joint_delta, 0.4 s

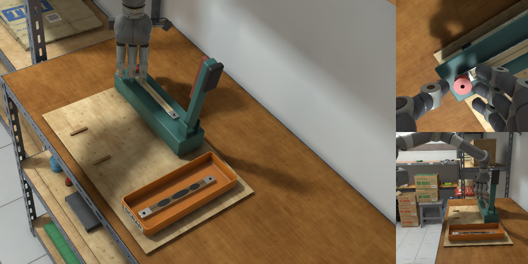R joints -21 68 -54 84 41 70 86, 674 -136 106, 0 0 -100, -90 -45 0, 39, tips 0 -32 176, 30 29 178, 0 30 178, -30 29 178. Torso joints 872. Base. Camera -392 -663 1086, 67 19 -72, 38 -92 11

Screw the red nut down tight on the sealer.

R561429620517405408067499t500500500i500500500m500499500r500500500 B500500500
